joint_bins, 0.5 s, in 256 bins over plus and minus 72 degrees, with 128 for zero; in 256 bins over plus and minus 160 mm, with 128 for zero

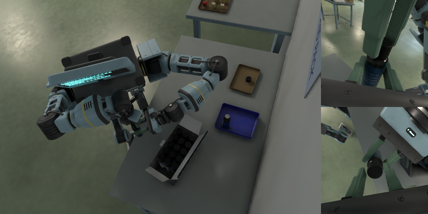R joints 157 5 -86 89 123 -96 131, 398 53 1055, -1 0 -100, 68 73 0, 37. L joints 134 59 -96 128 -25 30 -65, 398 49 999, -8 -96 -27, -100 9 -1, 36. Torso joints 298. Base. Camera 990 154 2136, -50 3 -86, 31 94 -14

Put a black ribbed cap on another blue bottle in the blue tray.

119 126 140 126 119 117 44 87 128 128 128 128 128 128 128 75 128 128 128 128
